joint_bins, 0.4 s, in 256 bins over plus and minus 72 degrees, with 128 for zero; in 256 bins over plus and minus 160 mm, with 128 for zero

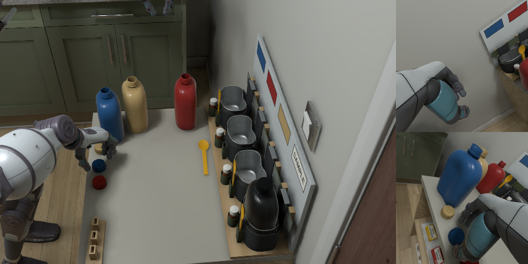R joints 123 67 -121 142 -137 41 -137, 471 -136 44, 0 0 -100, 64 77 0, 58, tips 22 19 153, 34 97 155, 9 97 155. L joints 121 85 -83 131 59 -70 57, 629 387 284, 15 2 -99, -98 -11 -15, 23, tips 21 -36 153, 29 -80 155, 5 -80 155. Torso joints 417. Base. Camera 817 -1060 1102, -2 71 -70, 100 4 1

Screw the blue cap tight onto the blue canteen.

123 127 128 126 122 127 130 93 128 133 128 128 122 128 128 122 128 128 128 128 128 128 128 128 50 128 128 128 128 128 128 128 128 128 128 128 128 128
